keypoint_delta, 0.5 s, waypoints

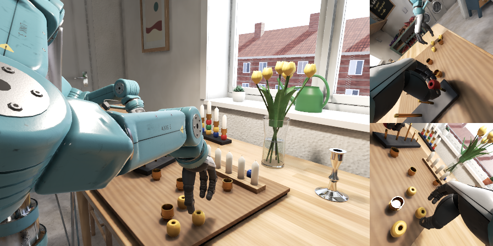R 31 292 489, 0 100 0, 53 0 85, 52, tips 15 13 124, 24 80 125, 6 80 125. L -140 268 769, 0 100 0, -74 0 67, 23, tips 15 -28 124, 24 -66 125, 6 -66 125. Base. Camera 374, 0 23 97, 100 0 0

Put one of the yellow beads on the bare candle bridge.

R500535499517500524485500475t501524497i499484498m500485498 L497516502514499487491499509t501490498i499505499m500504499 B500500500
